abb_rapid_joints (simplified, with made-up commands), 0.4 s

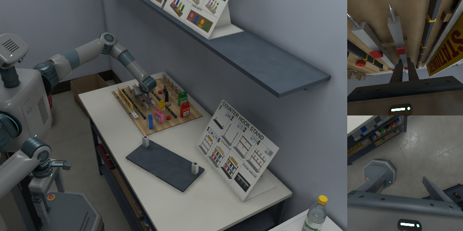R joints 103 83 -78 137 -71 105 -123, 354 -408 1014, 0 0 -100, 0 -100 0, 128. L joints 97 66 -128 98 -108 100 160, 427 647 793, -41 57 -71, -81 -58 0, 15. Torso joints 636. Base. Camera 876 -1140 1999, -10 80 -60, 99 12 0
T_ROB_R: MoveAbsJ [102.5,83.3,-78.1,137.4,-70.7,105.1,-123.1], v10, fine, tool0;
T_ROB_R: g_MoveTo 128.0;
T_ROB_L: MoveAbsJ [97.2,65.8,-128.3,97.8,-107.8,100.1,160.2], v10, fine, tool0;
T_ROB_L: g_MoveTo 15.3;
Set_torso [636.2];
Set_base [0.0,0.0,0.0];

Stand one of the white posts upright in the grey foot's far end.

T_ROB_R: MoveAbsJ [102.5,83.3,-78.1,137.4,-70.7,105.1,-123.2], v10, fine, tool0;
T_ROB_L: MoveAbsJ [102.0,67.1,-126.6,100.9,-106.6,105.3,156.2], v100, fine, tool0;
T_ROB_L: g_MoveTo 0.0;
